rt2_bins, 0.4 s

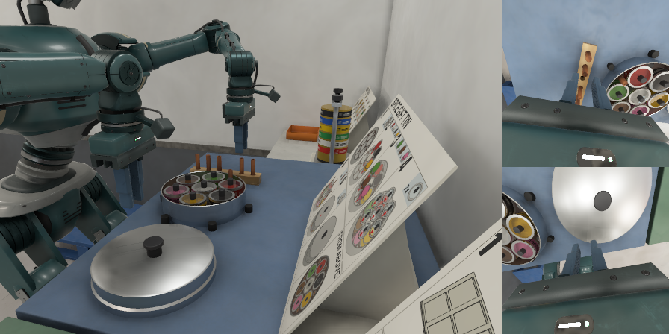R 347 -199 111, -1 0 -100, 1 -100 0, 20. L 439 157 101, 1 0 -100, -1 -100 0, 25. Base. Camera 676 -642 365, -24 90 -36, 97 26 0

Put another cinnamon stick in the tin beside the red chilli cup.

0 128 128 128 128 128 128 208 128 128 108 128 128 128 196 128 128 128
